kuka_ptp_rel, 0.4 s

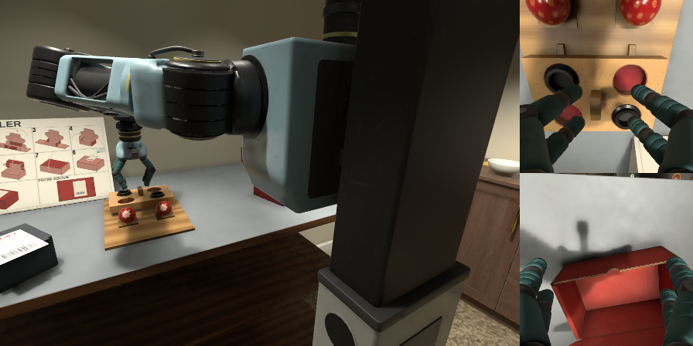R joints 113 70 -113 127 -85 84 142, 381 -253 155, 0 0 -100, -5 100 0, 112, tips 19 -66 131, 19 66 131, -19 66 131, -19 -66 131. L joints 98 43 -113 73 -81 73 118, 577 293 94, 5 1 -100, 1 100 1, 46, tips 19 31 131, 19 -31 131, -19 -31 130, -19 31 131. Torso joints 659. Base. Camera -303 352 385, 82 -48 -30, -49 -87 2

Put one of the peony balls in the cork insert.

R: PTP_REL {A1 -0.03, A2 -0.05, A3 -0.01, A4 -0.04, A5 -0.01, A6 -0.03, A7 0.00}
R: GRIP(111.6)
L: PTP_REL {A1 3.47, A2 6.99, A3 -1.70, A4 22.42, A5 -5.77, A6 -1.22, A7 15.93}
L: GRIP(46.5)
